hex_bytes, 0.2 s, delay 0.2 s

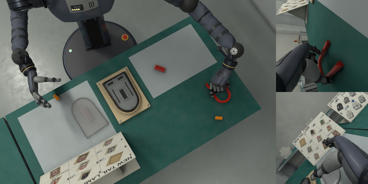R -366 1239 335, 94 14 -31, -31 -2 -95, 96, tips 15 -12 123, 21 106 124, 4 106 125, -13 107 122, -28 104 102. L 404 1412 388, 30 80 -52, 86 1 51, 55, tips 15 2 125, 15 -92 125, 6 -44 71, -10 -40 63, -21 -39 57. Base. Camera 1426, 0 97 26, 100 0 0

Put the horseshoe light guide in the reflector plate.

8008008008008008000008008008008008008008008008008008008008008008007367966A88008008009548008008008017FA80C8007FF7E98017FF7EC7FA8027EC800800800
